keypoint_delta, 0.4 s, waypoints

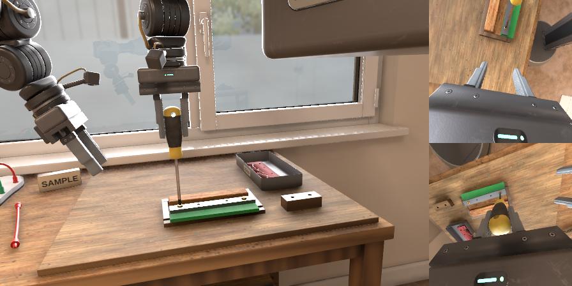R -85 110 591, 0 100 0, -99 0 -14, 33. L -229 158 559, 47 88 10, 21 0 -98, 56. Camera 1048, -1 23 97, 100 5 0

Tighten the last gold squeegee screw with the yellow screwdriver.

R502502500462500478536501523 L500500500499500500499500500
